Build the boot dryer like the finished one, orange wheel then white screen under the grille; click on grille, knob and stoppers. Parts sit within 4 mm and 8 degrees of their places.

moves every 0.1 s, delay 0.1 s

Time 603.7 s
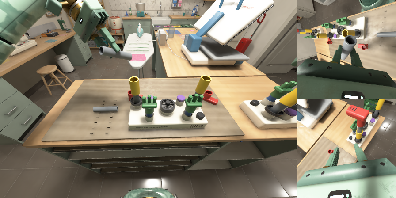C546 R601532310549571551573499432047e632517246 L476533338561576476424564509027e407525298

L564487491470469503500
L565492491471469502500e538514515
L566496492472470502500e538516512
L566498492472471502500
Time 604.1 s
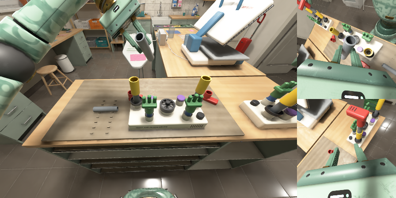C546 R601532310549571551573499432047e632517246 L503530335568568473430552451027e423529304

L566499493473472502500
L565500493474473501500
L564501493477475501500
L562501494479477501500
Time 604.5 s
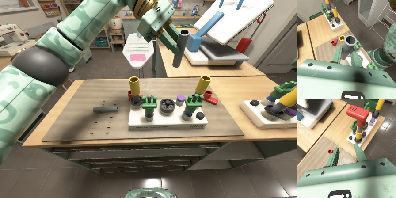C546 R601532310549571551573499432047e632517246 L531530332576561476454523414027e440533305

L555502494483481501500
L546504495486485501500
L534506497490489501500
L523507499494492500500
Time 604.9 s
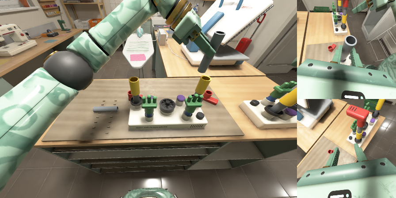C546 R601532310548571551573499432047e632517246 L550531329579558480474502404027e454533304

L511505500
L503502500
L500500500500500500500
hold
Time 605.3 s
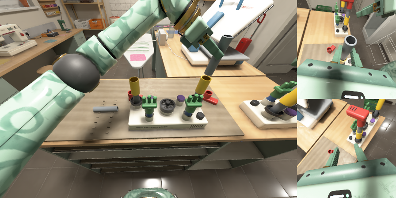C546 R601532310548571551573499432047e632517246 L554532329580557481477500403027e456534304

hold
L499504499
L499508499
L499510499
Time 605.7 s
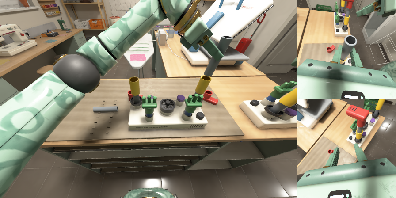C546 R601532310548571551573499432047e632517246 L554534329580557481477500403027e456536304

L500509499499500500500
L500510500
L500511500
L499513499
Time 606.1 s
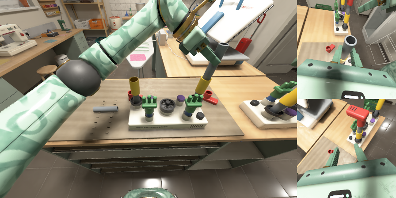C546 R601532310548571551573499432047e632517246 L554539329580557481477499403027e455539304

L499514499
L500513500
L500511499e500512500
L500506499
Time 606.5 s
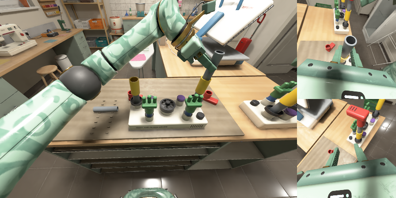C546 R601532310548571551573499432047e632517246 L554544329580557481477499403027e454543304

hold
hold
hold
R492496504499499503508 L500500499500500500511
R482492510497499506500
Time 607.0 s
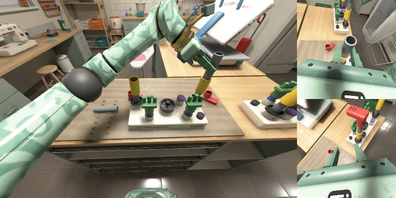C546 R600532310548572551573499432047e632516247 L554544329580557481477499403032e454544304

R469487516495498511500
R459483520494496516500
R450480523492495522500 L499499500
R446478525490494526500 L498498500
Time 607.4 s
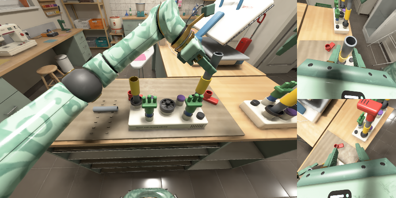C546 R587526317532583546575507434055e625507258 L554544329580557481477499403038e454544304

R445477525490494528500 L492494502
R445477524490493529500 L484488504
R446477523490493529500 L475483505501500501500
R447476523489493529500 L467482507502501503519
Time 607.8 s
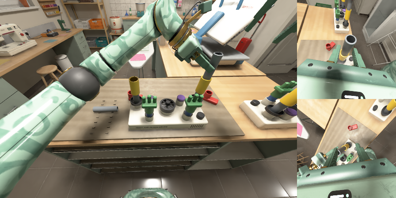C546 R564517327494594533574527438055e614504273 L549541330580557481477499403038e450542305

R447475523489494529500 L456486511503502507500
R447473524490494530500e470507536 L445492514504503511500
R446471524490494529500e466508535 L436497516505504515500
R446471525490494528500 L432500517506504518500
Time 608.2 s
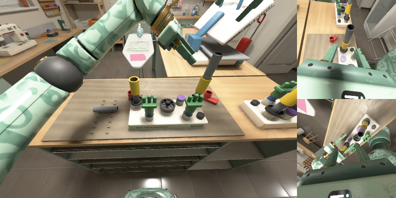C546 R542507337454587516564546438055e601505287 L530537335573566482475501403057e438532305

R450473523492495524500 L430504517506505519500
R456476521493496520500 L430509517507505520500
R466480516495497514500 L432519517508505521500
R476486512498499509500 L437530516508506522500
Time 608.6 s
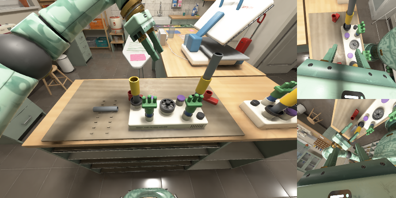C546 R523497346428570502552556435055e585505297 L501539343551585485468503405057e426522303

R488492506500500505500 L445544514507506522500
R497497502500500502500 L456554511507505522500
L467561508507505521500
L475563506507505519500
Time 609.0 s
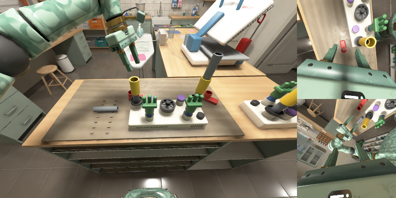C546 R518494349424565500549558435055e582504298 L481559348523597492460502408057e419524302

L484558504506504515500
L491549502505503511500
L496537501503502508500
L498526500502501505500
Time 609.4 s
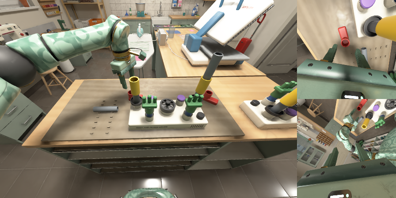C546 R518494349424565501549558435055e582504298 L474582350503600499455501411057e418532303

L499514499501501503500e501510501
hold
hold
hold
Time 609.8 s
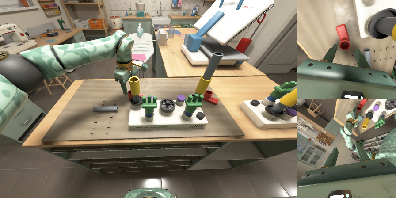C546 R518494349424565501549558435055e582504298 L474587350500600500454500411057e419534303

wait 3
L500499499
hold
hold
L502505501500500499500
L503512502
L503517501500501499500
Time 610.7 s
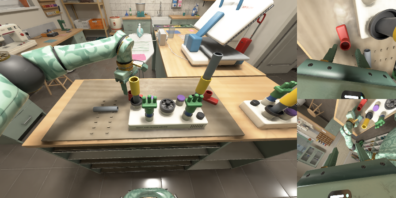C546 R518494349424565501549558435055e582504298 L475589351500600500454500411057e419536303

L502518500
L501515500
L500511500
hold
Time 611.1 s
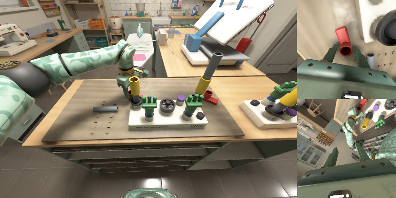C546 R518494349424565501549558435055e582504298 L475596351501600500453500412057e420540304

L500501499
hold
L500500499500500500474
hold
L500499500
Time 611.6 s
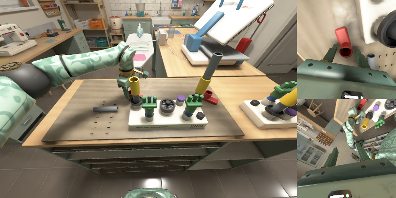C546 R518494349424565501549558435055e582504298 L475596351501600500453500412039e419540304

hold
hold
L500499499500500500494
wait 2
L500490500
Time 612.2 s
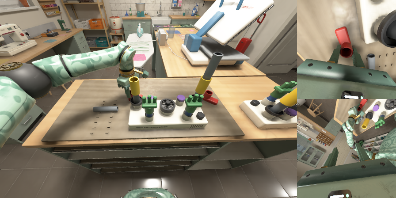C546 R518494349424565501549558435055e582504298 L475596351501600500453500412036e420540304

L500479500501500498500
L505466499506500492500
L510457498510500486500
L514452498514501481500
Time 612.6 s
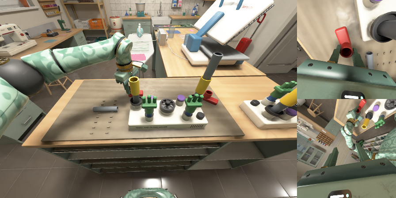C546 R518494349424565501549558435055e582504298 L477584351511599508454512412036e414536302

L516451499516502477500
L517452499517502475500
L516454499516501475500
L516455499517501475500
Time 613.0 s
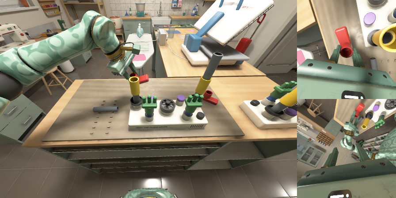C546 R518494349424565501549558435055e582505298 L484564350543586529462546420036e402539297

L516456499517502475500
L515456498517502475500
L515456498517501476500
L515454498518501476500
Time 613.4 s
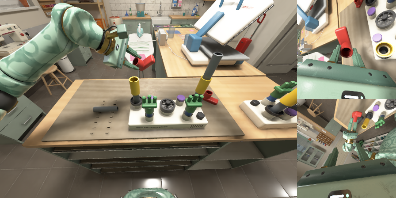C546 R518494349424565501549558435055e582504298 L490545350568557546482574435036e396548293

L515453497518502475500
L515451496517502475500
L514450495517502475500
L514450495516501477500
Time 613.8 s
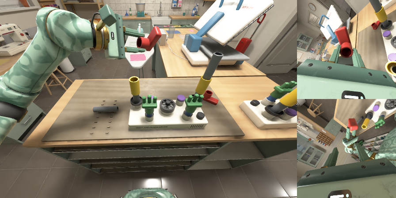C546 R518494349424565501549558435055e582504298 L495525348583517554510589456036e398558292

L513452495514501480500
L511461496511501485500
L508472497508500490500
L504485498504500495500
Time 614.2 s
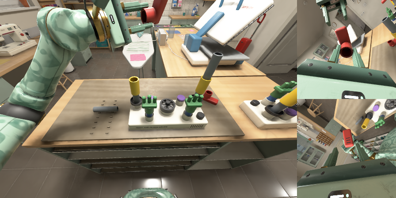C546 R518494349424565501549558435055e582504298 L499509347584490554530591471036e405564295

L502495499501500498500
hold
hold
hold
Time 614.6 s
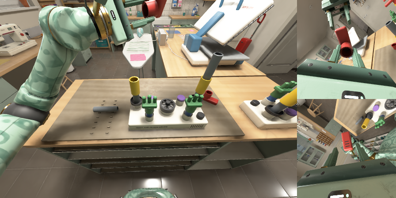C546 R518494349424565501549558435055e582504298 L500507347584488554531590471036e406564295

hold
hold
hold
L501500499
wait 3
R495506500
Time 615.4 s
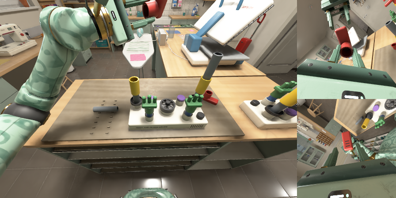C546 R518494349424565501549558435055e582504298 L500508347584488554531590471036e406564295

R490513501
R485518502499499500500
R482519502
R480519500 L499499499
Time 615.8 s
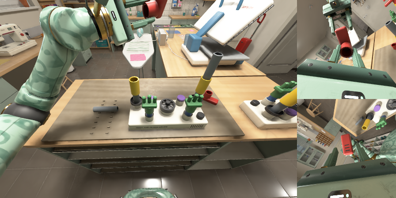C546 R512501350424565499550557435055e582509300 L500508347584488554531590471036e406564295

R480517499
R484514499
R488509499
R494505499
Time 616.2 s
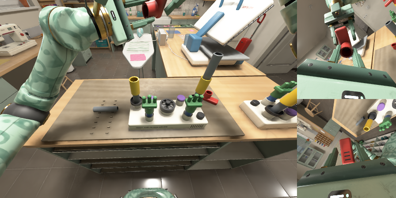C546 R506507350424565499550557435055e581514302 L500508347584488554531590471036e406564295

hold
hold
R501499499500500500476
hold
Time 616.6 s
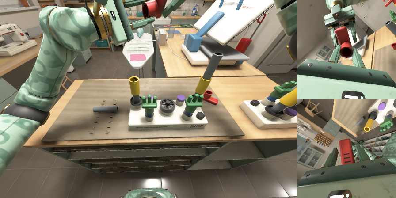C546 R505508350424565499550557435037e581514302 L500508347584488554531590471036e406564295

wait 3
R500499499500500499493
R500500499500500499504
R500500499
R500500499500500500500
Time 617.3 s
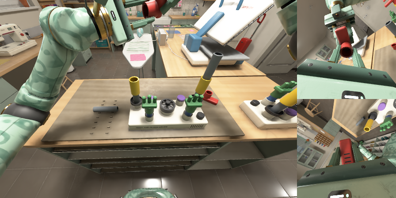C546 R505508350425566500550557435036e581514302 L500508347584488553532590471036e406564295

hold
hold
L500499499500500500517
hold
hold
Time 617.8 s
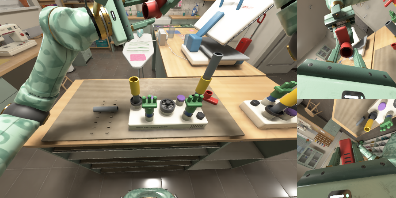C546 R505508350425566499550557435036e581514302 L500507347584488553531590471053e406564295

hold
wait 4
L496500496
L488501491e486501493
R500499499 L482511494504499506500e477498489
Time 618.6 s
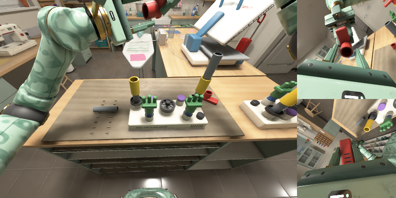C546 R505508350425566499550557435036e580514302 L498508345584488553531590471053e404564294

L481527504509497517500e472492487
R504500497502500498500 L482542513514497527489e470486485
R512503494505499495500 L481551516518499533500e470482484
R521506489510497490500 L478556513519502536500
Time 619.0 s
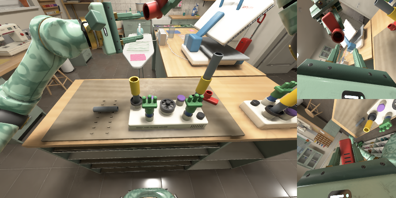C546 R507508349427568501552558437036e583514301 L490523349583506556500599490042e392560288

R528508485514495485500 L475557509519505537500
R531509484518494481500 L473555505519509536500
R533509484520493478500 L472554502518513535500
R533509485522493477500 L471552498518516533500
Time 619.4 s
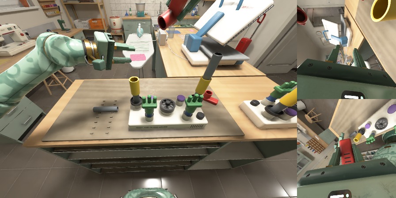C546 R519512343445582515571555456036e593509295 L479547352579533552452586519042e383555281

R533508486522493477500 L470550493517519531500
R532507486522493477500 L470548489516522529500
R532506486522493477500 L469545486515524527500
R532506486522492477500 L469542483515527524500
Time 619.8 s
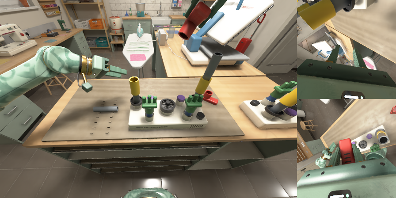C546 R533515338471587539590539481036e603505286 L467567349574554539434552554042e377553275

R533505486522493477500 L469539481515529521500
R532504486521493478500 L469536479515530518500
R531504485518494480500 L470532476514532515500
R528504486515495483500 L470528474514533512500
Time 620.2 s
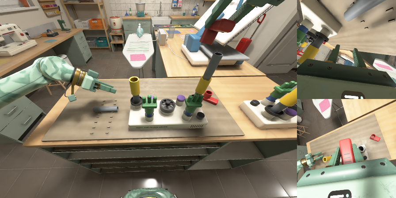C546 R546517332491578562599512499036e613504275 L454582340571567521454522586042e373554269

R523503489511497488500 L471525473514532508500
R515502493507498493500 L475520476512529505500
R506501496 L481514480509523503500
L488508487506515501500
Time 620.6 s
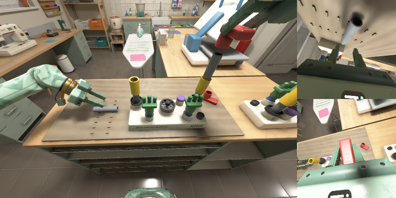C546 R553518329498571571600500503036e618506270 L443591330571570505491503600042e370554264

L495503494503507500500
hold
hold
hold
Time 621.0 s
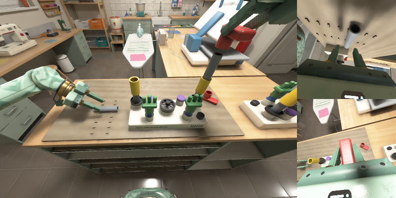C546 R553518329498571571600500503036e618506270 L442592329571570502497500600042e370554263

hold
R500504500499500499500 L499506502500500501500
R500509500 L499513504
R500512500499499499500 L500518504
R500511500 L500519502
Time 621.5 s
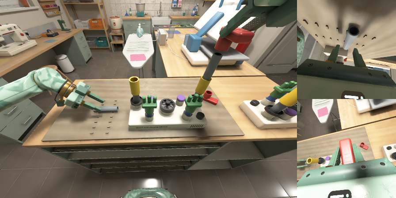C546 R553521329499572570600499503036e619507270 L442596330571571502497500600042e371555264

R500510499 L500516500
R500511499 L500512499501500500480
R501513500
R501515500 L500501500
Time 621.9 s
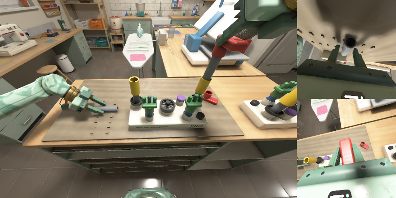C546 R553526329498572570600499504036e620509270 L442602330571571502497499600027e371557264

R500514499
R500512499
R500506500 L500501500499500501494
hold
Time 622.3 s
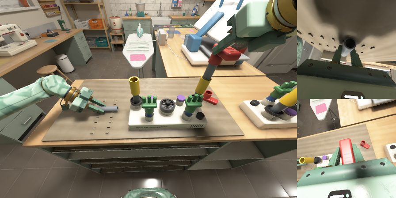C546 R553531329498572570600499504036e621512271 L442602330571571502497499600027e371557264

hold
L500501499
hold
hold
R500499499500500500511 L500492499500500500500
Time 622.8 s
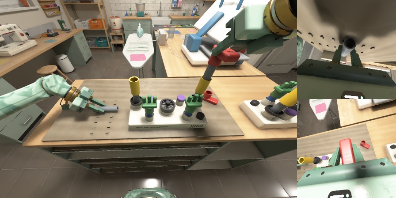C546 R553531329498572570600499504036e621512271 L442602330571571502497500600027e371557264

L500482500500500501500
L500470500502502503500
L500463500504504506500
L499454500506507511500
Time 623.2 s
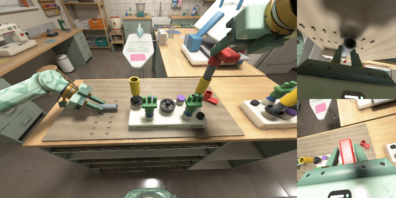C546 R553531329498572570600499504047e621511270 L442593330568573502499498600027e371553265

R500499498 L499447500509509517500
R501493493 L500443500511512521500
R501486487 L501442500513514524500
R502479484500502502500 L503443500513515526500
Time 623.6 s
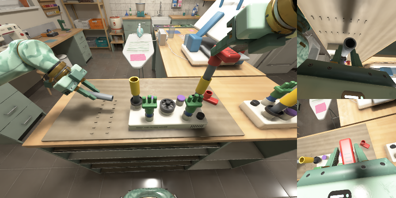C546 R553529327498572570600499504047e621510269 L442571330549587505515486598027e374539272

R505477487500505504500 L505444501514514526500
R516480506499512512500 L508446501514514526500
R527487526498521521510 L512448501514515526500
R534494538498528529500 L519451500513515526500
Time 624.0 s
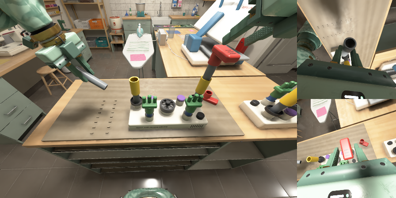C546 R558521327498572569599511491048e622510267 L444549331515597517542478588027e384519280

R535499541498533532500 L526455500514515526500
R532509537498535534500 L536465498514514526500
R528519532498535534500 L544475496514514526500
R523530525498535534500 L552486495513514525500
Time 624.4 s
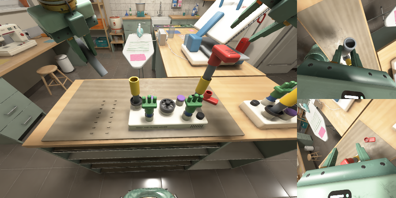C546 R571523342497574567570550449057e625519268 L456533330484592536567483573027e403498283

R518536519498535534500 L555494495513514523500
R512541514498535535500 L550499495511512519500
R508542510498535535500 L542502495508509514500
R506543508498535534500 L531505497506506510500
